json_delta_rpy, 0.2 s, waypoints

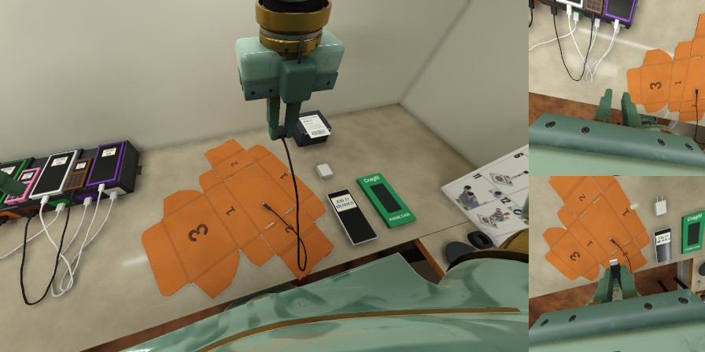R 381 -108 1072, 0 0 -100, -6 -100 0, 15. L 413 325 1035, 1 -1 -100, 0 -100 1, 18. Base. Camera 175 -20 1267, 54 -16 -83, -28 -96 0

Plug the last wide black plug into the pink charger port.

{"right": {"position": {"x": 0.2, "y": 0.0, "z": 0.1}, "grip": 0.07}}
